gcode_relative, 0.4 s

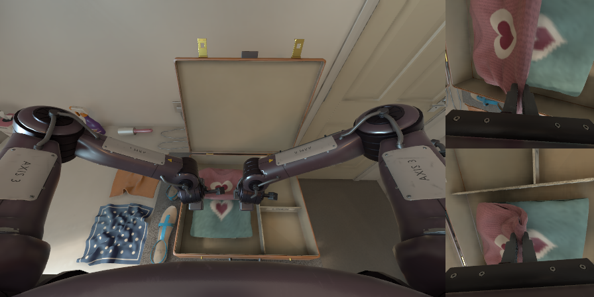R 409 -84 177, 32 0 -95, -95 1 -32, 7. L 412 94 178, 33 0 -95, -95 1 -33, 8. Base. Head 0 52. Camera 132 0 855, 62 0 -79, 0 -100 0

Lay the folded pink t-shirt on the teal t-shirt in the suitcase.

T1 G91 G1 X-22.2 Y0.5 Z-19.1 A-0.1 B0.6 C0.0 S4.6
T2 G91 G1 X-22.3 Y0.5 Z-19.2 A-0.1 B0.7 C-0.3 S7.1
